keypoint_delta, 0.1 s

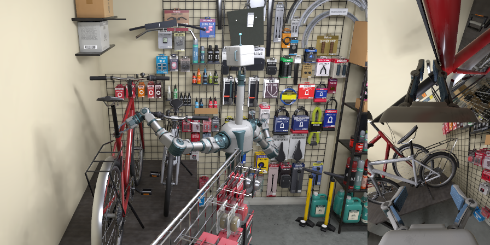R 494 993 2904, -98 7 16, 17 27 95, 96. L -431 764 2062, -83 46 -33, 52 84 -13, 20. Base. Camera 2274, 0 32 95, 100 0 0

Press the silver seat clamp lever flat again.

R500500500500500501500500501 L529481512498495498499494499 B500500500
